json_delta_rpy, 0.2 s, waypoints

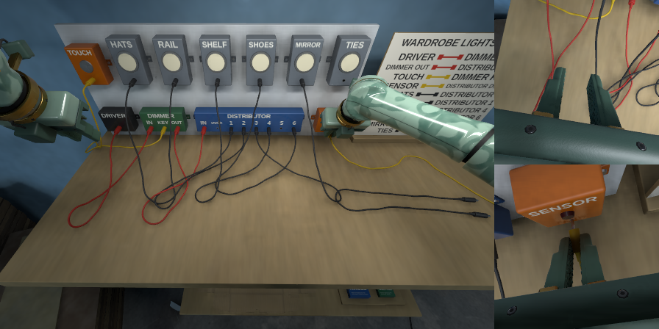R 697 -249 64, 54 1 -84, -1 -100 -2, 10. L 507 319 203, 52 1 -85, 0 -100 -1, 27. Base. Head 0 45. Camera 158 0 470, 71 0 -71, 0 -100 0

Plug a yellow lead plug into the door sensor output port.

{"right": {"position": {"x": 14.9, "y": -0.8, "z": -0.5}, "rotation": {"roll": -0.1, "pitch": 0.1, "yaw": -0.3}, "grip": 0.00}, "left": {"position": {"x": -0.1, "y": 0.3, "z": 0.0}, "rotation": {"roll": 0.1, "pitch": 0.0, "yaw": 0.3}}, "base": {"forward": 0.3, "left": 0.0, "turn_left": 0.0}}
